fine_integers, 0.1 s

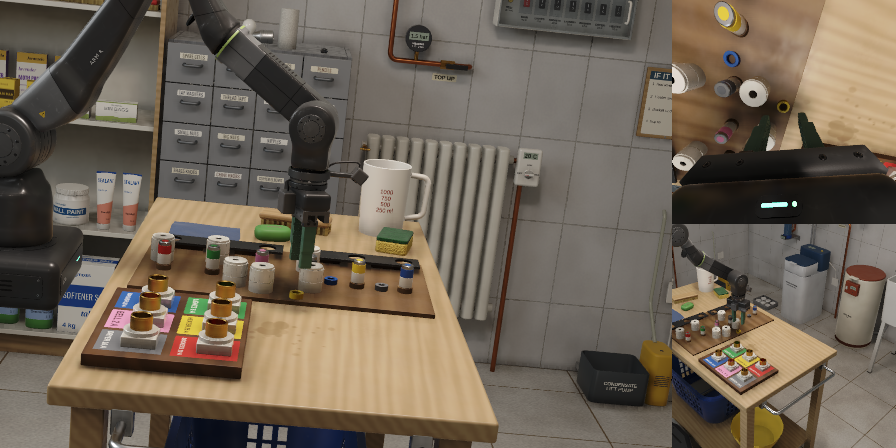R 575 -148 930, 0 -1 -100, 30 -96 0, 40. Base. Camera 502 -1957 1447, 7 97 -24, 99 -4 10
57494,-14828,93038,31014,4691,-40,3994,0,0,0

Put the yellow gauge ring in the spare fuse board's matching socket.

57425,-14866,92122,31010,4692,-42,3994,-3,1,0
